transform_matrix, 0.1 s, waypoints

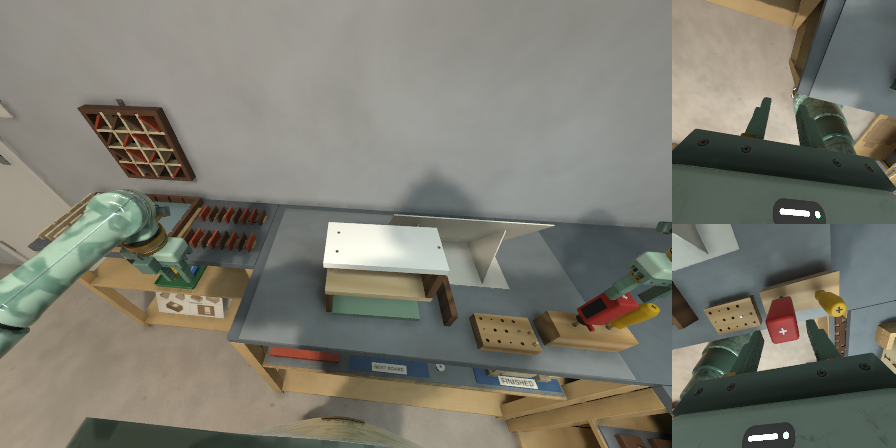R 414 -616 246, 0 1 -100, -3 -100 -1, 60. L 386 404 237, 1 0 -100, 0 -100 0, 36. Base. Head 5 46. Camera 106 7 733, 70 6 -72, 8 -100 0
right matrix: 1.000 -0.030 -0.001 0.414 -0.030 -0.999 0.012 -0.616 -0.001 -0.012 -1.000 0.246; gripper: 0.060
left matrix: 1.000 0.000 0.012 0.386 0.000 -1.000 0.002 0.404 0.012 -0.002 -1.000 0.237; gripper: 0.036
base: 0.000 0.000 0.000
head: 0.081 0.798

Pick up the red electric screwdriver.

right matrix: 0.999 -0.027 0.031 0.413 -0.027 -1.000 0.014 -0.616 0.031 -0.015 -0.999 0.208
left matrix: 1.000 -0.006 0.016 0.386 -0.006 -1.000 0.003 0.403 0.016 -0.003 -1.000 0.237
base: 0.000 0.000 0.001
head: 0.074 0.798
